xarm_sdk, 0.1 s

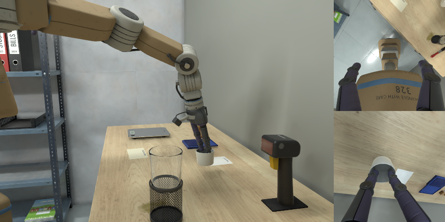R 563 -422 102, 27 -6 -96, 46 88 8, 21, tips 0 -34 157, 0 3 155. L 284 -10 491, 0 0 -100, 0 -100 0, 126, tips 0 75 146, 0 -74 147. Camera -177 -787 375, 81 56 -18, 57 -82 -1
right.set_servo_cartesian([563.0, -422.2, 102.2, 175.3, 15.4, 151.1])
right.set_gripper_position(142)
right.move_thumb(0.0, -34.2, 157.2)
right.move_index(0.0, 3.5, 154.6)
left.set_servo_cartesian([284.3, -9.6, 490.9, -179.8, 0.1, 0.0])
left.set_gripper_position(850)
left.move_thumb(0.0, 74.6, 146.0)
left.move_index(0.0, -74.1, 146.5)

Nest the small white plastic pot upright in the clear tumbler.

right.set_servo_cartesian([562.5, -422.3, 109.8, 175.5, 15.2, 151.1])
right.set_gripper_position(223)
right.move_thumb(0.0, -40.2, 157.3)
right.move_index(0.0, 16.2, 156.9)
left.set_servo_cartesian([284.1, -9.4, 490.9, -179.9, 0.0, 0.1])
